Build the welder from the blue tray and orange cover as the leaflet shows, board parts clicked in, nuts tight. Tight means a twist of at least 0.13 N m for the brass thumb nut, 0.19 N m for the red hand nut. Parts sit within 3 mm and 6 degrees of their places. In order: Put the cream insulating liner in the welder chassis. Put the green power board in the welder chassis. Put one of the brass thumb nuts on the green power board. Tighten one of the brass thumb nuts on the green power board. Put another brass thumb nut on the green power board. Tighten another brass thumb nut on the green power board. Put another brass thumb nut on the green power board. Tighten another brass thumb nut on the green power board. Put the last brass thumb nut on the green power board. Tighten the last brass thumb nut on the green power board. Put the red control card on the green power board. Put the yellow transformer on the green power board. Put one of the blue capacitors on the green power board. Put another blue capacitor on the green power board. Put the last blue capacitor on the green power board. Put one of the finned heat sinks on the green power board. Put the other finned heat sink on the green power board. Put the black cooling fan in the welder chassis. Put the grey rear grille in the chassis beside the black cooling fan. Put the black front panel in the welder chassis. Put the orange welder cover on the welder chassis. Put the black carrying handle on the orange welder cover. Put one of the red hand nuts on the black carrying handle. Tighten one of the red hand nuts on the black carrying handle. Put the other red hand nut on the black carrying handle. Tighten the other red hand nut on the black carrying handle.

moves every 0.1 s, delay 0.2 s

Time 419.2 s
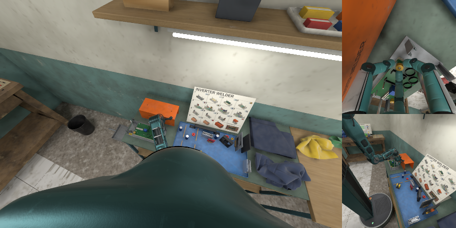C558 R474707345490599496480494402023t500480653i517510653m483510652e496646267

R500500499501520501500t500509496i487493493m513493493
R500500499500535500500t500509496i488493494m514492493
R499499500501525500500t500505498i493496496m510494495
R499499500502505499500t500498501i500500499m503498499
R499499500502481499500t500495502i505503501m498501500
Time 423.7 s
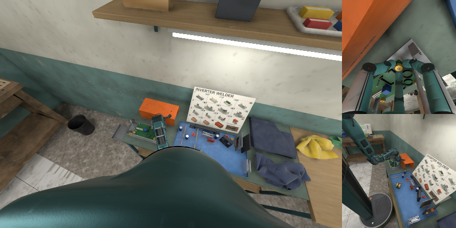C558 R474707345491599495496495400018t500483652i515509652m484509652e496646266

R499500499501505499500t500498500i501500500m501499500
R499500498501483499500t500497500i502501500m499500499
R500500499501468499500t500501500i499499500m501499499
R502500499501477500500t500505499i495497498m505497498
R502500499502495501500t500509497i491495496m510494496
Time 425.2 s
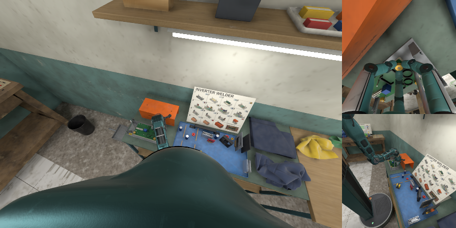C558 R474707345491599494501494400014t500485652i513507651m485508652e496646267

R500500499501523500500t500501499i499499499m502499499
R500500499502505499500t500499500i501500500m499500500
R500500499502482499500t500498500i501501500m499501500
R500500499501468500500t500499500i499500500m502499499
R501500499502477500500t500504499i494497498m506496498
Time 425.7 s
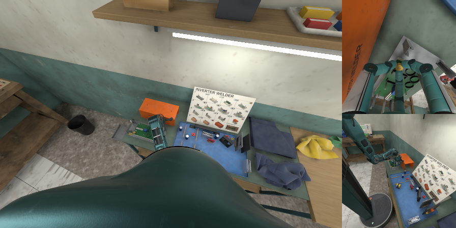C558 R474707345490599496476494403016t500485652i514508652m485509652e495646267

R501500500502496500500t500508497i490494495m511494495
R500500499501518500500t500509496i489494494m512493494
R500500499501532500500t500507497i492496496m510494495
R499500499501523500500t500502499i498499499m503498498
R499500499502505500500t500498500i501501500m499500500
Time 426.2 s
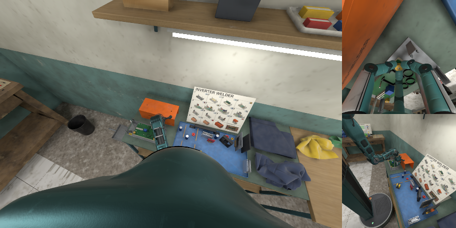C558 R474707345490599495484494402013t500486651i512507651m485508652e496646266

R499500499502482500500t500497500i501501500m498501500
R500500500502468499500t500500501i499499500m502499499
R501500500502477500500t500505499i493496497m507496497
R501500500502496501500t500510496i488493494m513493494
R500500499501518500500
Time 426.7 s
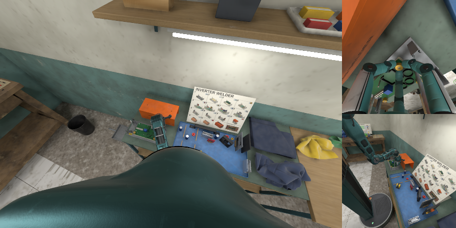C558 R474707345492599494500494400016t500484652i514508652m485509652e496646267

R500500499501531500500t500505498i494497497m507496497
R500500499501523500500t500501500i499499499m502499499
R500500499502505499500t500498501i501501501m499500500
R500500499502483499500t500498500i501501500m499501500
R500500500502468499500t500499500i500500501m502499500
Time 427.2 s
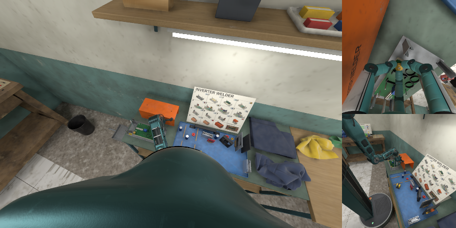C558 R474707344489599496471493404015t500485652i513507652m485509652e495646266

R501500500502477500500t500501500
R501500500502496501500t500503499i496498498m504498498
R500500499501518500500t500507497i491495495m509495495
R500500499501531500500
R500500499501523500500t500504498i495497497m506496497
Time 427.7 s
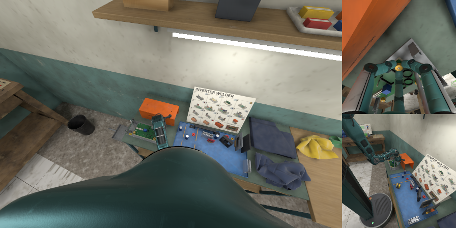C558 R474707345491599495500495400016t500484652i513508653m485509653e496646266

R499499499502505499500t500498500i500500499m502499499
R499499499502483499500t500495501i504502501m499501500
R500500500502468499500t500500501i499500500m501499499
R501500500502477500500t500505499i494496498m506497498
R501500499502496500500t500509497i489494495m511494495
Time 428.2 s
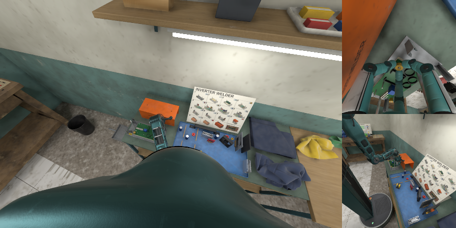C558 R474707345491599495488494401018t500483652i515508652m485509652e496646267

R500500499501518500500t500509496i489493494m512493494
R500500499500531500500t500506497i493496496m509495495
R500499499501524500500m508495496
Rt500504498i494497497
R500499500502502499500
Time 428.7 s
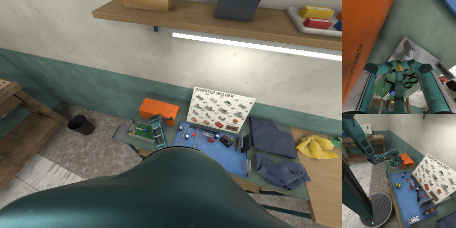C558 R474707344490599495477493403013t500486652i512507652m486508652e495646266

hold
Rt500503498i495497497m506497497
R500500500502499500500t500501499i498499499m502499499
R499500499502495500500t500499500i501500500m499500500
R499500499502481500500t500499500m499501500
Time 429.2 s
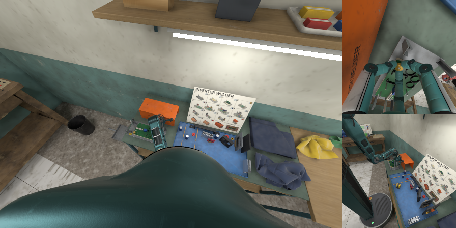C558 R474707345490599497469494405014t500485652i513507652m486508652e495646267

R500500500501468500500i498499499m502499499
R501500499502477500500t500505498i492496497m507496497
R501500499502496501500t500509496i488493494m512493494
R501500499501518501500
R500500499501532500500t500506497i492495495m509495495
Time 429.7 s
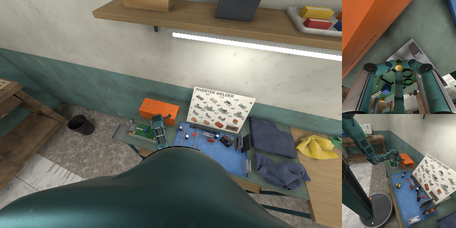C558 R474707345492600495501495400014t500485652i513507652m486508652e496646266

R500500499501523500500t500501500i498499499m503498499
R500499499502505500500t500498500i501500500m499500500
R500499499502483499500t500497500i501501500m499501500
R500500499501469499500t500501500i499499499m502499499
R501500500502477500500t500505499i493496497m507496497
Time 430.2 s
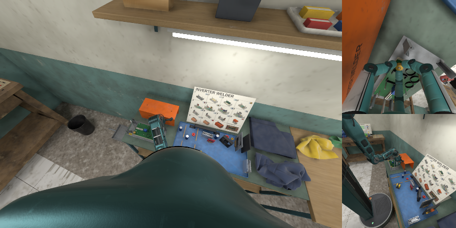C558 R474707345490599496476494403016t500484652i514508652m485509652e495646267

R501500500502495501500t500510497i488493494m512493494
R501500499501518501500
R500500499500532500500t500504498i494497497m507496497
R500500499501523500500t500501499i499499499m502499499
R499500499502505499500t500499500i501501500m499500500
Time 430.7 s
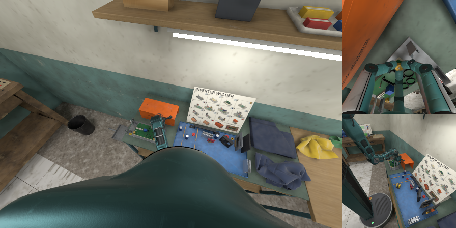C558 R474707345490599496483494402013t500486652i512507651m486508652e496646266

R500500499501482499500t500498500i501501500m499501500
R500500499501468500500t500499500i499500500m501499499
R501500500502477500500t500504499i495497498m506497498
R500500500502496500500t500508497i490494495m511494495
R500500499501518500500t500509496i489494494m512493494
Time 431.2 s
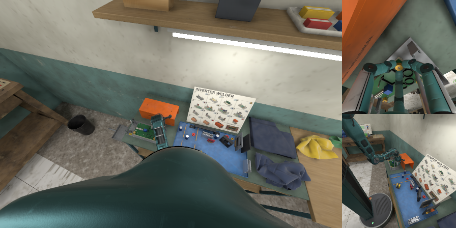C558 R474707345491599494499494400017t500484652i514508652m485509652e496646267

R500500499500531500500t500505498i494497497m507496497
R500500499501523500500t500501499i499499499m502499499
R499499499502505499500t500499500i501501500m499500500
R499500499502482499500t500498500i501501500m499501500
R500500500502468500500t500500501m501499499
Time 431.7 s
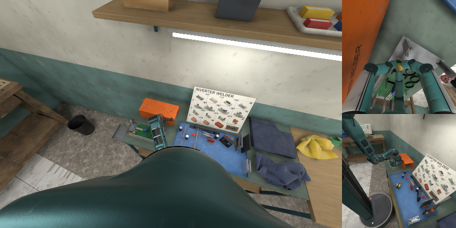C558 R474707344489599497471494404015t500485652i513508651m485509652e495646266

R501500500502477500500t500504499i495497498m506497498
R501500500502496500500t500508497i490494496m510494495
R500500499501518500500t500508496i489494495m512493494
R500500499500532500500t500504498i495497498m507496497
R500500499501523500500t500501500i499499499m502499499
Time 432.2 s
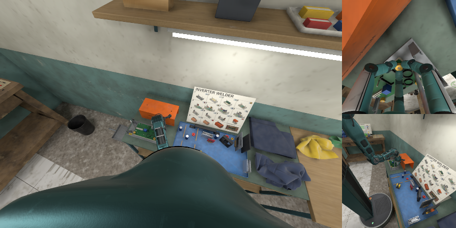C558 R474707345491599495496495400014t500486652i512507651m486508652e496646266

R500499499502504499500t500499501i501501500m499500500
R500500499501482499500t500498501i501501500m499501500
R500500499501468500500t500499500i500500501m502499500
R501500499502477500500t500502499
R501500500502496500500t500507497i494497497m506496497
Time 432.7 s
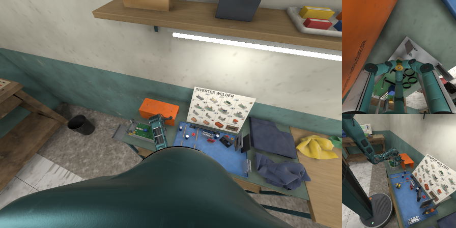C558 R474707345491599495489494401017t500484653i514508652m484509652e496646267

R500500499501518501500t500510496i490494494m511493494
R500500499501532501500t500508496i492495495m510494494
R499500499501523500500t500501499i498499500m503498499
R499499499501504499500t500497501i502501502m499500501
R499499499502482499500t500496501i503501501m498501501
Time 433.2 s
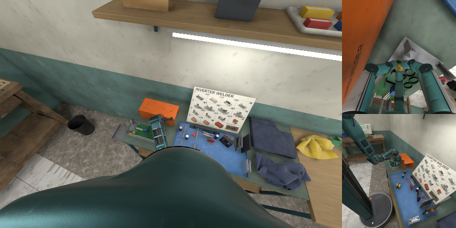C558 R474707344489599496477494403013t500486652i512507651m485509652e495646266

R500500500502468499500t500500501i500500501m502499500
R501500500502477500500t500501500i499499500
R501500500502496500500
R500500499501518500500
R500500499500532500500t500498500i502501500m500500499
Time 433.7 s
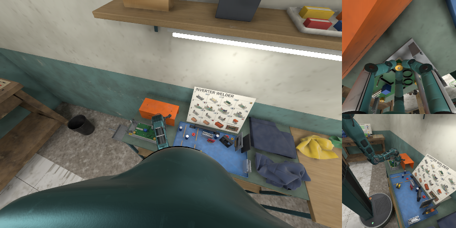C558 R474707345491599494501494400016t500484653i514508653m485509653e496646267

R499500499501523500500t500496500i503502500m499500499
R499500499502504499500t500497500
R500500499501482499500m499500499
R500500499501468500500t500503500i498499500m502499500
R501500500502477500500t500504498i494497497m505497498
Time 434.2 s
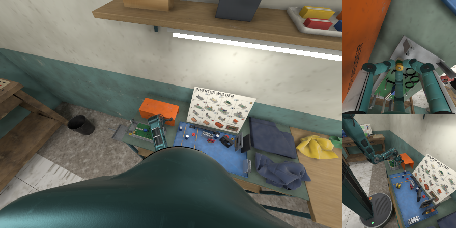C558 R474707345490599496476494403021t500481653i516509653m484509653e495646266

R501500500502496501500t500503499i497498499m501499500
R501500499501518501500t500502499i497498499m502499499
R501500499500532500500t500505498i493496497m507496496
R499500499501524500500t500508497i491495495m511494494
R499500499502509499500t500508497i490494495m513493494
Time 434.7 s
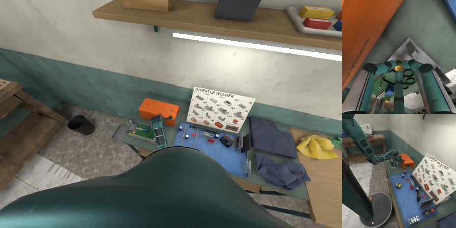C558 R474707345490599495490494401016t500484652i513508652m484509653e496646266

Ri489494493m513492493
Rt500508496i488493493m514492493
Rt500506497i491495495m511494495
Rt500502499i497498499m504498498
R499499499502495500500t500499500i501500500m499500500
R499500499502480500500t500498500i501501500m499501500
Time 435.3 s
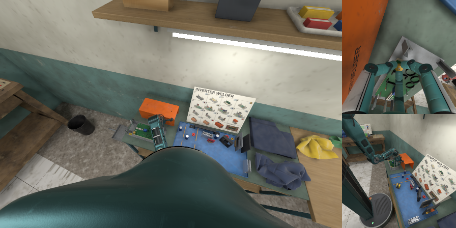C558 R474707345490599497469494405013t500487651i512507651m485509652e495646267

R499500500502468500500i499499500m502499499
R500500499502477500500t500504499i493496497m508496497
R500500500502495500500t500509497i488493494m513493494
R500500499501518500500
R500500499501532500500t500507497i492495496m509495496
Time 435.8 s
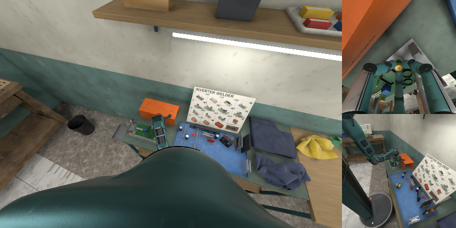C558 R474707345491599494501495400014t500485652i512507652m485508652e496646267

R500500499501523500500t500501499i498499499m503498499
R499499499502505499500t500498500i501501500m499500500
R499500500502483499500t500497500i501501500
R500500500502468500500t500500501m502499500
R501500500502477500500t500502499i496497498m504497498
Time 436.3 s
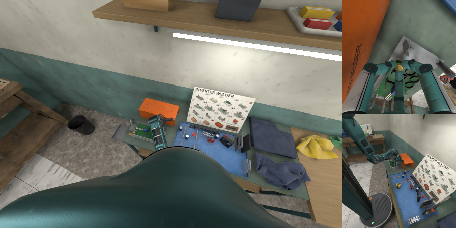C558 R474707345490599496472494404015t500485652i513507652m485509653e495646267

R501500500502496500500t500507497i490495495m510494495
R500500499501518500500t500508496i488493494m512493493
R500500499501531500500t500504498i494496497m507496496
R500499500501523500500t500501500i499499500m502499499
R500499499502505499500t500498500i501501500m499500500
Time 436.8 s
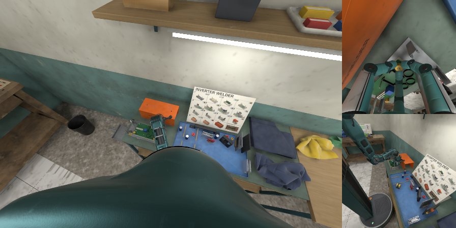C558 R474707345491599495490494401013t500485651i512507651m485508652e496646266

R500499499502483499500t500497500i502501500m499501500
R500500500501468500500t500499500i499499499m502499499
R501500500502477500500t500504499i494496497m506496497
R501500500502496500500t500508497i489494495m511494495
R500500499501518500500t500509497i489493495m512493494
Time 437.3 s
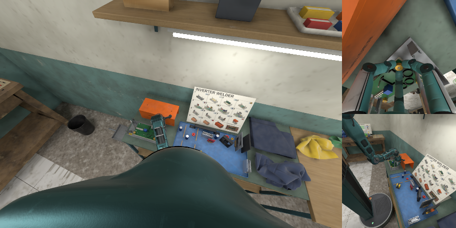C558 R474707345491599494495493400017t500483651i514508652m485509652e496646267

R500500499501531500500t500504498i494497497m507496496
R499500499501523500500t500501500i499499499m502499499
R499499499502505499500t500498500i501501500m499500500
R499499499502483499500t500498500i501501500
R500500500501468500500t500499501m501499500
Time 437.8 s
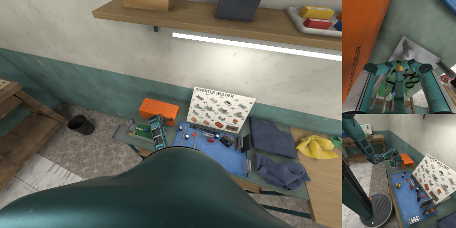C558 R474707344489599496472494404014t500486651i512507651m485509652e495646266

R501500500502477500500t500503499i495497498m506497498
R501500500502496500500t500508497i490494495m510494495
R500500499501518500500t500508496i489494494m511493494
R500500499500532501500t500504498i494497497m507496496
R500500499501523500500t500501500i499499500m502499499
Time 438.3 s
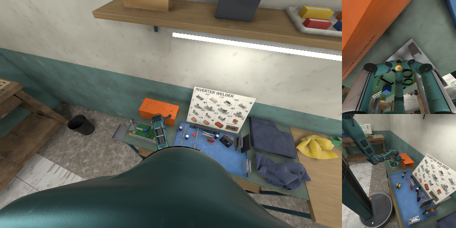C558 R474707345491599495496495400013t500486651i512507651m485508652e496646266

R500499499502505499500t500498500i501501500m499500500
R500500499502482499500t500497500i502501500m499501500
R500500500502468500500t500499500i499500500m501499499
R501500500502477500500t500504499i494497498m506497497
R501500500502496500500t500508497i490494495m510494495
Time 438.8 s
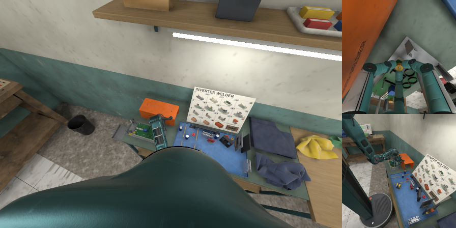C558 R474707345490599495482494402017t500484651i514508652m484509652e496646267

R500500499501518500500t500508497i489494495m512493495
R500500499500532500500t500504498i494497497m507496497
R500500499501523500500t500501500i499499500m502499499
R499499499502504499500t500498500i501501500m499500499
R499500499501482499500m499501500
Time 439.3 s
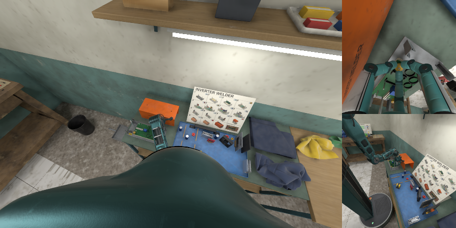C558 R474707344489599496473494404014t500486651i512507651m485509652e495646266

R500500500501469500500t500499501i499499500m501499500
R501500500502477500500t500503499i494497497m505497498
R501500500502495500500t500507497i490494495m510494495
R500500499501518500500t500508496i489494494m512493494
R500500499501532500500t500504498i494497497m507496497
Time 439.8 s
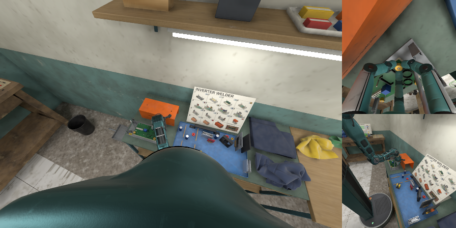C558 R474707345491599494502494400015t500485652i512507651m485509652e496646267

R499499500501523500500t500501500i499499499m502499499
R499499500502505499500t500498501i501501500m499500500
R499499500502483499500t500497501i501501500
R500500500502469500500t500499501m501499500
R501500500502477500500t500503499i495497498m505497498
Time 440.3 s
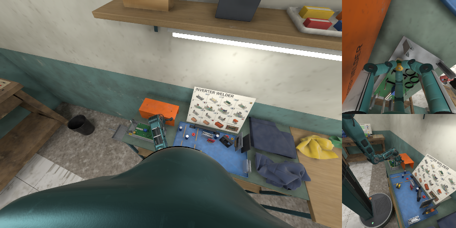C558 R474707345490599496476494403016t500485652i514508652m484509652e495646267

R501500500502496500500t500507497i490494496m510494496
R500500499501518500500t500508497i490494495m511494495
R500500499500532500500t500505497i493496496m509495495
R500500499501524500500t500506497i492495495m510494494
R500499499502510499500t500506497i490494495m512493494
